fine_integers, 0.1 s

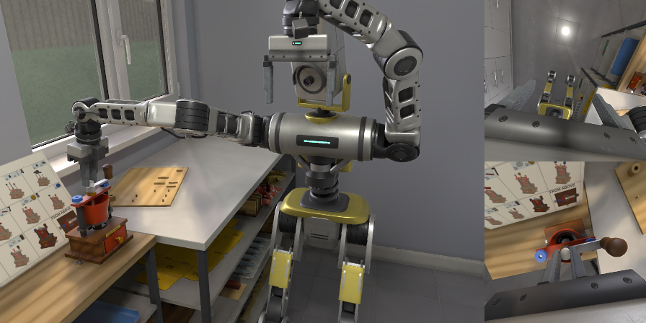R 365 -601 220, 0 -17 -99, -100 0 0, 19. L 404 13 485, 0 0 -100, 0 -100 0, 110. Base. Camera 1157 190 624, -88 -35 -33, -36 93 -3
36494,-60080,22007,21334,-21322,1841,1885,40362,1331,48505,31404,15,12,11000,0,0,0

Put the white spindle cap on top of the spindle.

36495,-60078,22306,21328,-21304,1861,29,40349,1342,48529,31405,9,14,11000,-13,2,-1
